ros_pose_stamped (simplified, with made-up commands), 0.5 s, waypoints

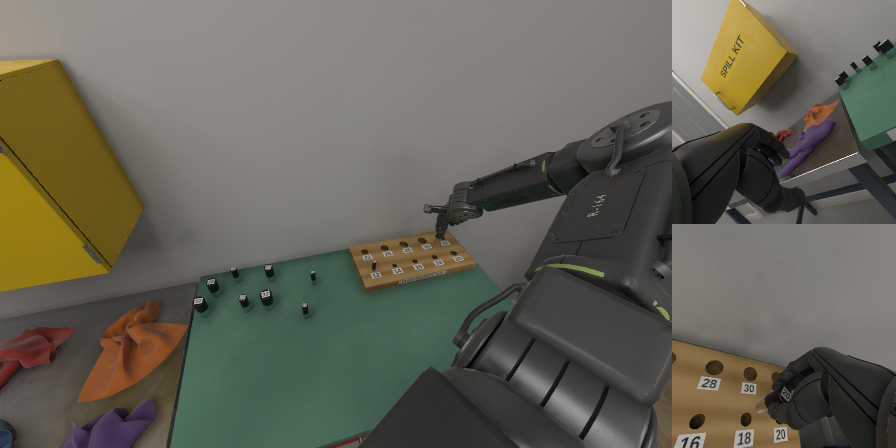R 354 -665 954, 0 1 -100, 54 -84 -1, 13, tips 13 25 104, 21 50 106, 5 52 105, -9 36 47, -18 35 43. L 264 259 900, 50 0 -87, -87 0 -50, 39, tips 13 -14 105, 18 -66 105, 3 -65 105, -11 -65 102, -23 -67 92. Base. Head -40 40. Camera 116 -56 1463, 59 -49 -64, -64 -77 0
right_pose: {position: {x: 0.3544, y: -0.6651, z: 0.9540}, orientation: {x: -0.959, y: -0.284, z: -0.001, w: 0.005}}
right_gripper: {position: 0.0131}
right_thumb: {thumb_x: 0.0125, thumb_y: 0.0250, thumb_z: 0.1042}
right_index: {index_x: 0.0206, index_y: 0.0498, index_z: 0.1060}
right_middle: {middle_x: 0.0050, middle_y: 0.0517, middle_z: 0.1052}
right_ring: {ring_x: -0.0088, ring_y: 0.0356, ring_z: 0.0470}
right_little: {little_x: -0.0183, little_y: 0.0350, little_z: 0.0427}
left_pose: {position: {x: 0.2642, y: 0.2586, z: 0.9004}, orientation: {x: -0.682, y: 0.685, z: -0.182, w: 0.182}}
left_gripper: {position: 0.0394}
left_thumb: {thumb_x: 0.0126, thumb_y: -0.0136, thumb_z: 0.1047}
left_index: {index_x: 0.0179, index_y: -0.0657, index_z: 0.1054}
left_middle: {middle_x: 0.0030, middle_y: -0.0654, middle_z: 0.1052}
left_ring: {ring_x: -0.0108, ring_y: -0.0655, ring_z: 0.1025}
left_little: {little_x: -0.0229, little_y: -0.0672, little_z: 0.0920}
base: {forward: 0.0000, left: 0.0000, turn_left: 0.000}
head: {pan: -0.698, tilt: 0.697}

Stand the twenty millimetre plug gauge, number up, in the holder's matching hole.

right_pose: {position: {x: 0.3187, y: -0.7221, z: 0.9445}, orientation: {x: -0.975, y: -0.220, z: 0.002, w: 0.006}}
right_gripper: {position: 0.0000}
right_thumb: {thumb_x: 0.0137, thumb_y: 0.0354, thumb_z: 0.1013}
right_index: {index_x: 0.0191, index_y: 0.0430, index_z: 0.1038}
right_middle: {middle_x: 0.0049, middle_y: 0.0468, middle_z: 0.1032}
right_ring: {ring_x: -0.0088, ring_y: 0.0366, ring_z: 0.0470}
right_little: {little_x: -0.0177, little_y: 0.0343, little_z: 0.0435}
left_pose: {position: {x: 0.2643, y: 0.2588, z: 0.9003}, orientation: {x: -0.682, y: 0.685, z: -0.182, w: 0.182}}
left_gripper: {position: 0.0393}
left_thumb: {thumb_x: 0.0127, thumb_y: -0.0133, thumb_z: 0.1047}
left_index: {index_x: 0.0179, index_y: -0.0658, index_z: 0.1054}
left_middle: {middle_x: 0.0031, middle_y: -0.0657, middle_z: 0.1051}
left_little: {little_x: -0.0229, little_y: -0.0673, little_z: 0.0920}
base: {forward: 0.0000, left: 0.0001, turn_left: 0.000}
